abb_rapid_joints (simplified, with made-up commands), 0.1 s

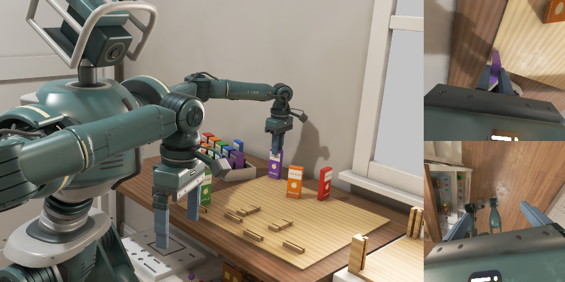R joints 112 54 -91 121 -70 98 -112, 364 -202 243, 0 0 -100, 0 -100 0, 110. L joints 67 93 -72 60 -86 87 -50, 292 722 112, 0 0 -100, -28 -96 0, 18. Torso joints 397. Base. Camera 716 -920 647, -36 88 -29, 92 39 4
T_ROB_R: MoveAbsJ [111.8,54.2,-91.1,120.5,-70.5,97.7,-112.5], v10, fine, tool0;
T_ROB_R: g_MoveTo 110.0;
T_ROB_L: MoveAbsJ [67.1,93.3,-71.8,59.5,-86.5,86.7,-50.0], v10, fine, tool0;
T_ROB_L: g_MoveTo 18.4;
Set_torso [396.5];
Set_base [0.0,0.0,0.0];

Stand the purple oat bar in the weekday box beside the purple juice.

T_ROB_L: MoveAbsJ [67.5,93.6,-71.1,60.0,-87.0,87.7,-49.9], v30, fine, tool0;
T_ROB_L: g_MoveTo 16.5;
Set_base [-0.1,0.0,0.0];
